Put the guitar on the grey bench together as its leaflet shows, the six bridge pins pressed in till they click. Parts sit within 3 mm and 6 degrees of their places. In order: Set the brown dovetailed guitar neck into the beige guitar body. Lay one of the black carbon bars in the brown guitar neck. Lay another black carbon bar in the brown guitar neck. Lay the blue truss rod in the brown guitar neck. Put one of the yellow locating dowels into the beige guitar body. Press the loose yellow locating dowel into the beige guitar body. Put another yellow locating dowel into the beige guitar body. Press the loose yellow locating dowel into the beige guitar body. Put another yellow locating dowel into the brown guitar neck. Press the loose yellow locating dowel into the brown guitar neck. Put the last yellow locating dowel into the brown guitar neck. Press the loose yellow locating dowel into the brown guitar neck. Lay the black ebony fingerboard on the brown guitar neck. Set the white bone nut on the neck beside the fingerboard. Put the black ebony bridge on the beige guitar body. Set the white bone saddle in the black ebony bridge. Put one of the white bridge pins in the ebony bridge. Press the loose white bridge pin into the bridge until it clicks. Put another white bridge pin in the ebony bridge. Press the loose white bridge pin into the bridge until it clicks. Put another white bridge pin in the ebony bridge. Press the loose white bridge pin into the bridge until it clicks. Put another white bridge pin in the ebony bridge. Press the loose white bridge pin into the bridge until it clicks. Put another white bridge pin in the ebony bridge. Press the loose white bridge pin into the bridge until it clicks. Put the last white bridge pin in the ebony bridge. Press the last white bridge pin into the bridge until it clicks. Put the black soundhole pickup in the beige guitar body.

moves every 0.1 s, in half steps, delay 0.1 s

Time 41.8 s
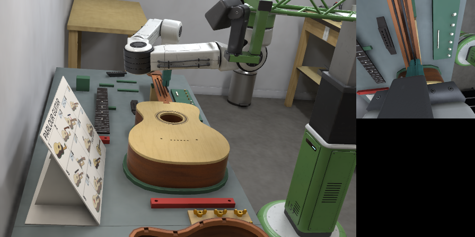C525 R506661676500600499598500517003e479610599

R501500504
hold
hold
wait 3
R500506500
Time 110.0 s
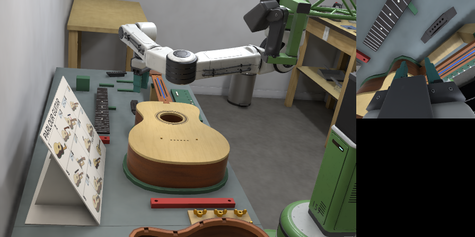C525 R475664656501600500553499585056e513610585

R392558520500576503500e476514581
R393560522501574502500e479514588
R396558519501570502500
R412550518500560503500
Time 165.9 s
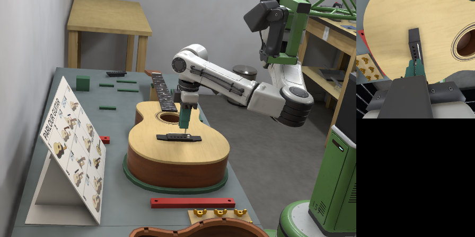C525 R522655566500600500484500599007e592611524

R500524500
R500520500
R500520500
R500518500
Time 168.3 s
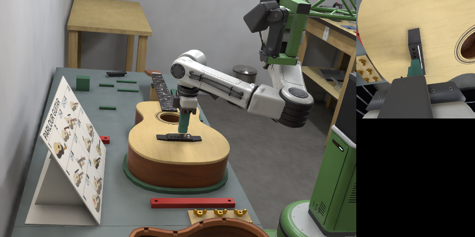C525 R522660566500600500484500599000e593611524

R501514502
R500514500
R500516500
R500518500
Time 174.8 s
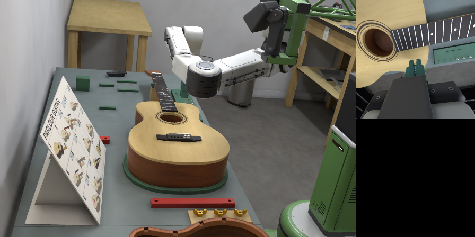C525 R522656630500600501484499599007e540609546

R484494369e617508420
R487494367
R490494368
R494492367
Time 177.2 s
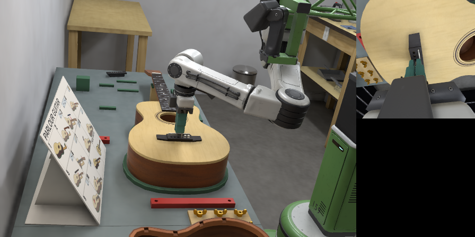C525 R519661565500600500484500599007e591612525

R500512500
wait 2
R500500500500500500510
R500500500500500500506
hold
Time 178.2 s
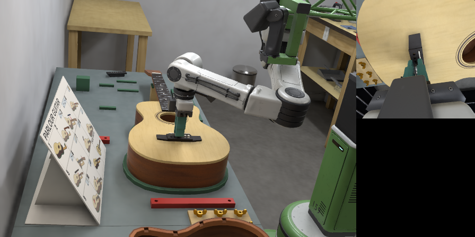C525 R519662565500600500484500599013e591611525

R500486500
hold
hold
hold
R500508500
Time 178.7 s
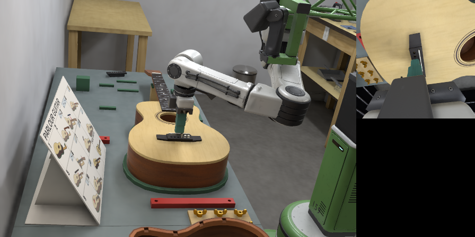C525 R519660565500600500484500599000e590610525

R501516502
R501520502
R501520502
R501516502
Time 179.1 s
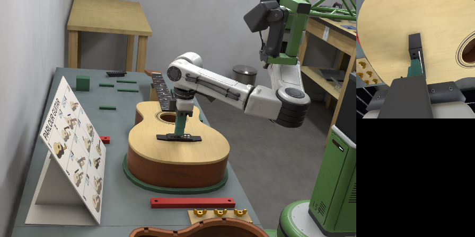C525 R520662565500600500484500599000e591612525

R501514502
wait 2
R501498502
R500484507
R498470546e471502504
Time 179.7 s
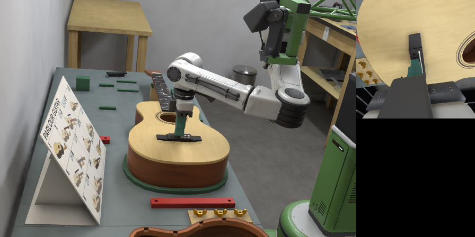C525 R520661566501600500484500599000e590612525

R497466586501500502518e441500510
R497482617e418502516
R499496628e403486522
R503504633e393488532
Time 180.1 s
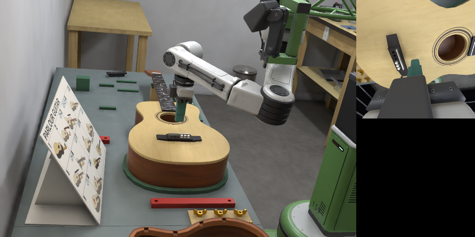C525 R519657588500600500484500599005e575611528

R507506632500500500500e386500543
R510506632e380490555
R510506632e378488566
R513506633e378496581
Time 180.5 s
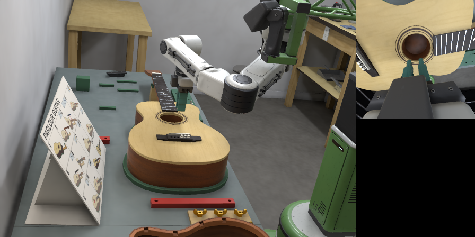C525 R521658615500600500484500599018e550609539

R517506632e383506594
R519506631e389508607
R522508632e398508619
R525514629e410514627
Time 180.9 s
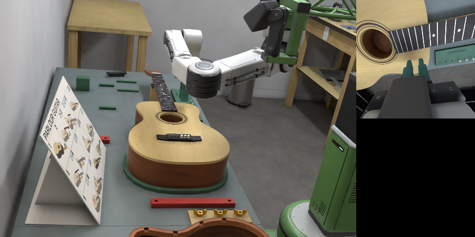C525 R525660643500600500484500599018e526610561

R527522625e425516626
R528538620
R530552616
R533560613
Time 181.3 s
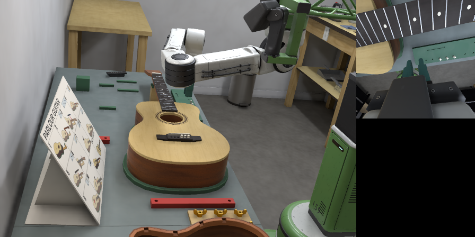C525 R531668669500600500483500599018e513615589

R533560609e480536621
R529550590
R520534564
R509518533
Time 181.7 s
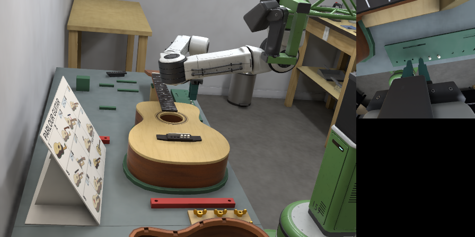C525 R537678688500600500483500599018e510622610

hold
R500500500
R500498500
hold
R500506500
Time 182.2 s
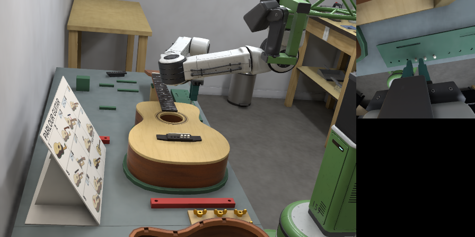C525 R537679689500600500484500599018e510622611

R500518500
R500530500
R500536500
R500534500
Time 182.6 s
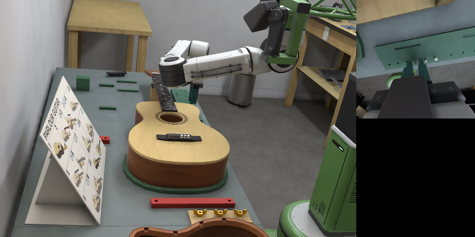C525 R537685689500600500484500599018e511626611

R500522500
R500510500e500498500
hold
hold
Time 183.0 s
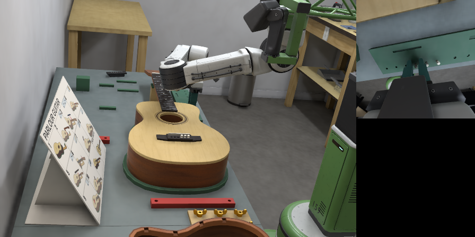C525 R537688689500600500484500599018e511627611

hold
R500498500
R500498497500500500482
hold
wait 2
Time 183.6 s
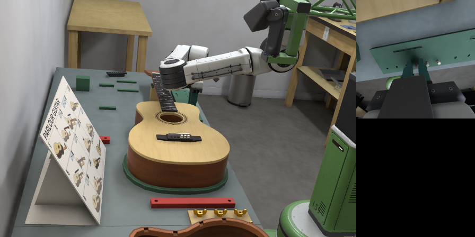C525 R537688689500600500484500599012e511627610

hold
hold
R500498500
R500486500
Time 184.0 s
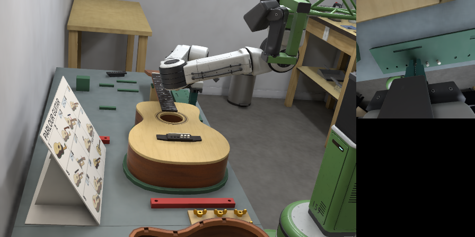C525 R537688689500600500484500599007e511626610

R500468497
R495444479
R486426456
R477426426e500454424
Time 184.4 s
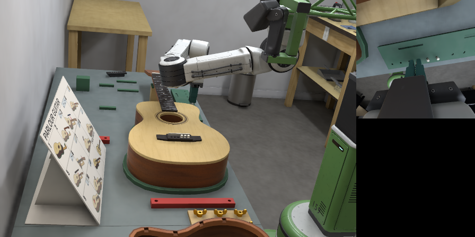C525 R536677684500600500483500599007e510621606

R474436404e511456397
R470442391e523460383
R470444391e534464381
R472448390e545466383
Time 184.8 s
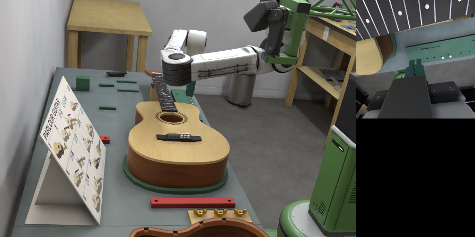C525 R530664663500600501484499599007e515613582

R472454388e556468382
R474466384
R476480380
R478490378
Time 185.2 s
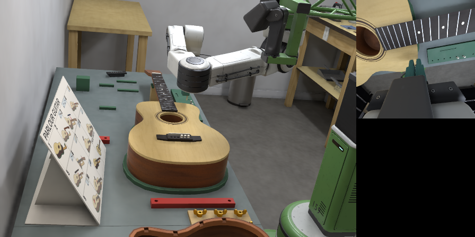C525 R524657639500600501484499599007e529609557

R480494377e603496400
R481494376e609502411
R484492377e609510426
R486494376e608508438
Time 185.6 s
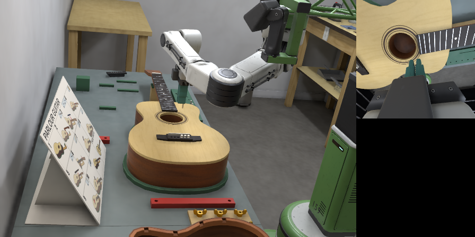C525 R520655613500600501484499599007e552610537

R486492376e607498447
R490494375e602504460
R493494375e596512469
R493494375e586504476
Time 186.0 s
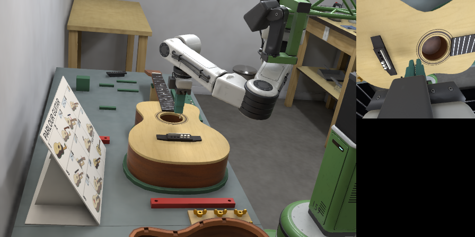C525 R518654586500600501483499599007e574611528

R494496380
R497502405
R500510437
R500510468
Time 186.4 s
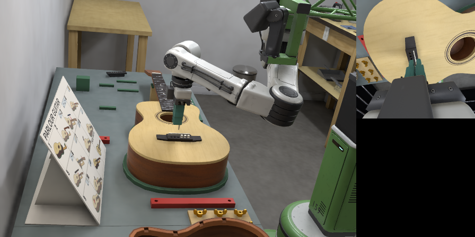C525 R517655566500600500484500599007e587612525

hold
hold
hold
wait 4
R501510502e506496498
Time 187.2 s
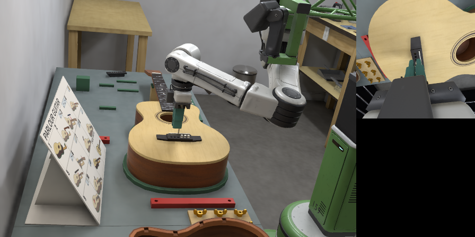C525 R517655565500600500484500599007e588612525

R501520502e506492498
R500522500e506496498
R500520500
R500518500e504504499
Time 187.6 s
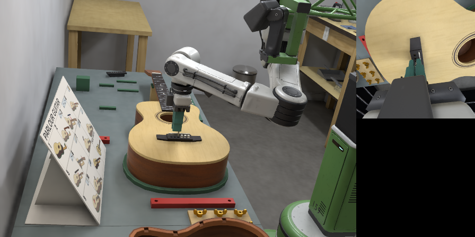C525 R517659565500600500484500599007e588611525

R500520500e502494499
R500514500
hold
hold
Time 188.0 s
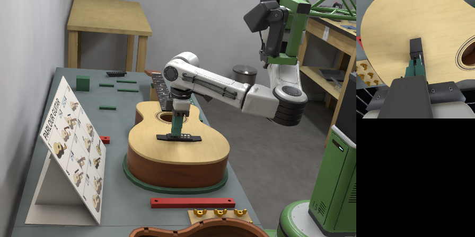C525 R517662565500600500484500599007e589611525

R498502501500500500510
R498502501500500500506
hold
hold
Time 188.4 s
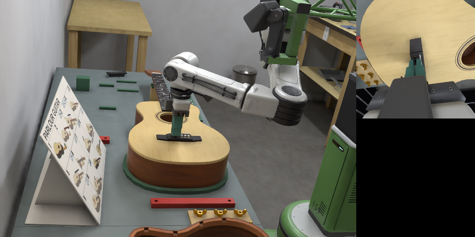C525 R517662565501600500484500599011e588611525

hold
hold
R501498502
R501488502e498504501
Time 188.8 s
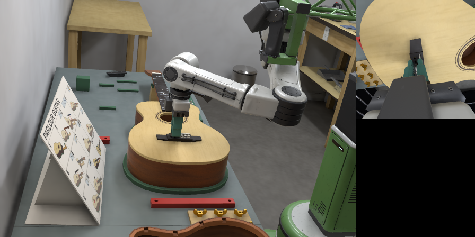C525 R517662565500600500484500599013e588611525

R500482500e498506501
R500486500e498506501
R500494500
hold
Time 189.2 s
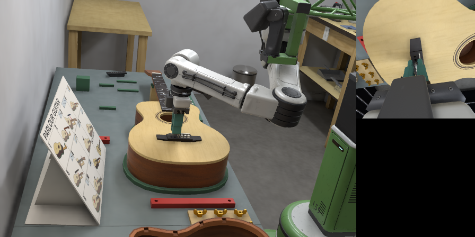C525 R517660565500600500484500599013e588612525

R500500500500500500487
hold
hold
hold
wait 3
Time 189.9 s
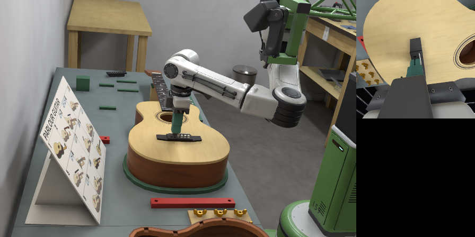C525 R517660565500600500483500599000e588612525

R501504502
R501510502
R500514500
R500514500
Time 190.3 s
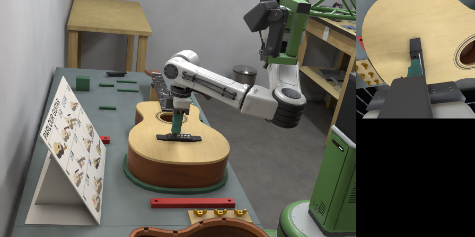C525 R517661565500600500484500599000e588613525

R500518500
R503520500
R500516500
R500514500
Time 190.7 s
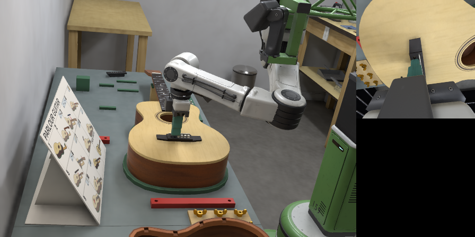C525 R517662565501600500483500599000e588614525

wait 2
R500500500
R500484507
R502470540
R504466578500500500518e456484504
R503480608e432490511
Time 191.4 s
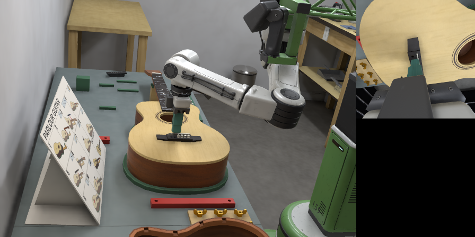C525 R517659571500600500483500599000e583612526

R506494620e418498519
R508504626e406494527
R511506627e399490534
R511506627501500502500e395496545
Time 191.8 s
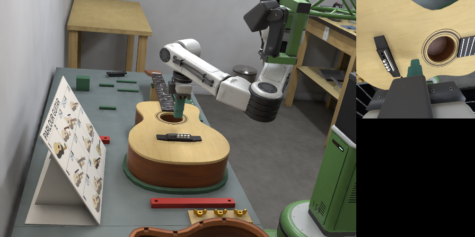C525 R519657596501600500483500599008e564610531

R513506626e391492554
R514504627e386488568
R515506626e385494586
R517506625e390502597
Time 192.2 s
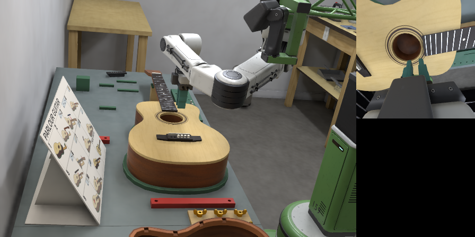C525 R521659622500600500483500599018e540608546

R517506625
R520506625
R521510624
R522520622e430512627
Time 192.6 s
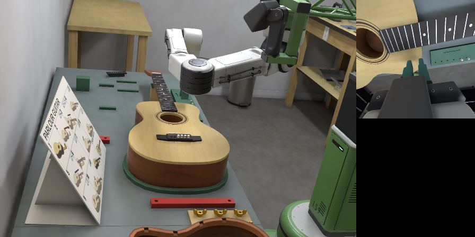C525 R525660649500600500483500599018e520610570

R522534619e444518622
R525544615e459528622
R525550612e470532621
R525552612e480530621
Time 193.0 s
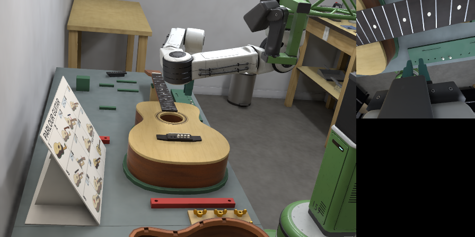C525 R530668673500600500483500599018e510615597

R524550608
R522542590
R516530565
R507516534
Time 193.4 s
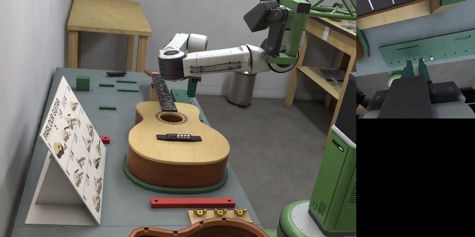C525 R535678694500600500483500599018e510621617

hold
hold
hold
hold
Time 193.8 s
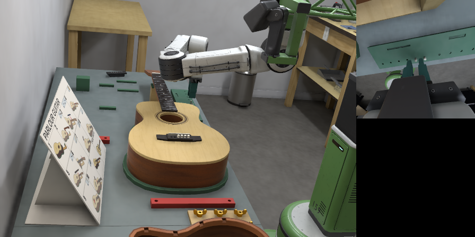C525 R536679697500600500483500599018e510621618

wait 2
R502512499
R502526499
R500536500
R499536498e504514495
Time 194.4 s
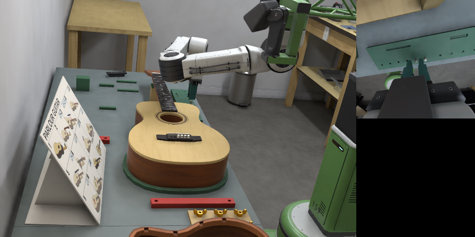C525 R536683697500600500483500599018e510624618

R499526498
R500516500
hold
hold
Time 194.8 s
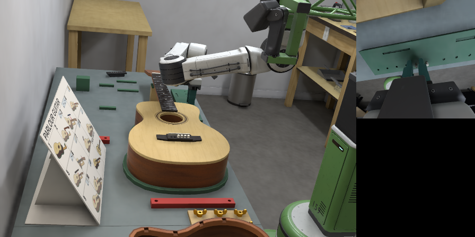C525 R536688696500600500483500599018e511626618

hold
R502498499500500500482
hold
R500500500
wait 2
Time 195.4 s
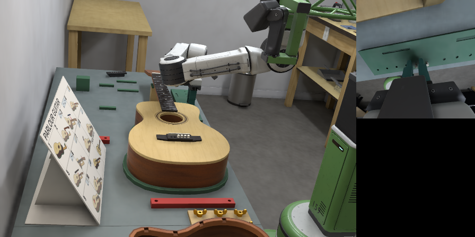C525 R536688696500600500483500599012e511626618

hold
hold
hold
R500490500
R500476500
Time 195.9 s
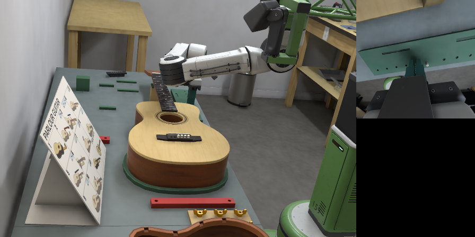C525 R536688696500600500483500599007e511625618

R497454485
R492432461e491462463
R485424430e492454430
R479432405e501458401
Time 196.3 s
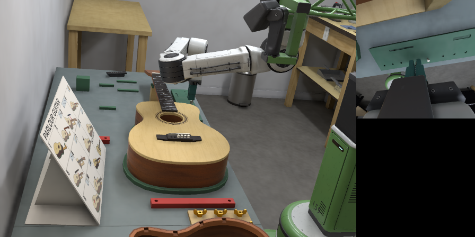C525 R535677691500600501483499599007e509618610

R475442388e513466383
R474446384e523468373
R475450381e535468373
R475452378e548470371
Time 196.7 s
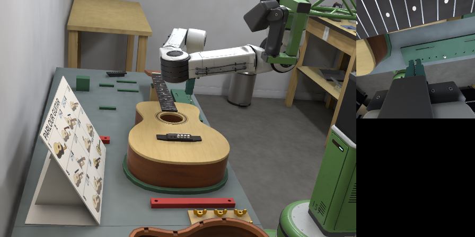C525 R529664668500600501483499599007e514612583

R477460377e562476369
R477472374e577484373
R478484371e590490378
R480488370e601494387
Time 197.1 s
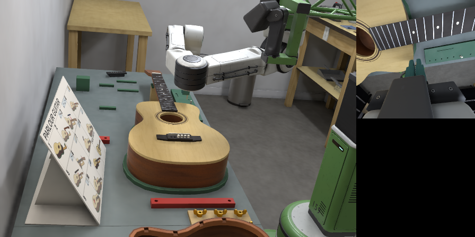C525 R524657642500600501483499599007e530608556

R480492370e610496396
R481494372e615514409
R482494371
R482494371
